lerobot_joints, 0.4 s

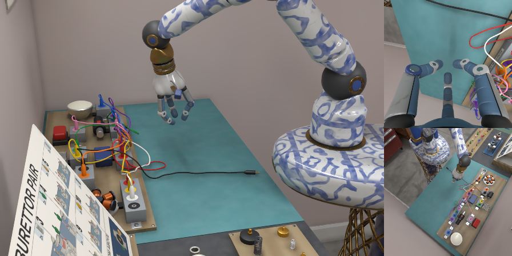R joints -23 35 -34 95 9 65 -3, 501 -53 961, -19 -17 -97, 97 -16 -16, 24, tips 0 -20 147, 17 10 147, -17 10 147. Torso joints 538. Base. Camera 407 1186 1476, 4 -91 -41, -100 -4 1
{"j1.pos": -23.1, "j2.pos": 35.5, "j3.pos": -33.9, "j4.pos": 95.1, "j5.pos": 8.8, "j6.pos": 64.5, "j7.pos": -3.2, "grip.pos": 17, "thumb_x.pos": 0.0, "thumb_y.pos": -20.1, "thumb_z.pos": 146.9, "index_x.pos": 17.4, "index_y.pos": 9.9, "index_z.pos": 146.9, "middle_x.pos": -17.4, "middle_y.pos": 9.7, "middle_z.pos": 146.7, "t1.pos": 538.0, "forward.pos": 0.0, "left.pos": 0.0, "turn_left.pos": 0.0}

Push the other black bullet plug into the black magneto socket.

{"j1.pos": -21.5, "j2.pos": 43.0, "j3.pos": -28.1, "j4.pos": 97.5, "j5.pos": 11.9, "j6.pos": 81.0, "j7.pos": -9.5, "grip.pos": 17, "thumb_x.pos": 0.0, "thumb_y.pos": -19.6, "thumb_z.pos": 147.1, "index_x.pos": 17.3, "index_y.pos": 9.9, "index_z.pos": 146.9, "middle_x.pos": -17.3, "middle_y.pos": 10.1, "middle_z.pos": 146.6, "t1.pos": 537.1, "forward.pos": 0.0, "left.pos": 0.0, "turn_left.pos": 0.0}
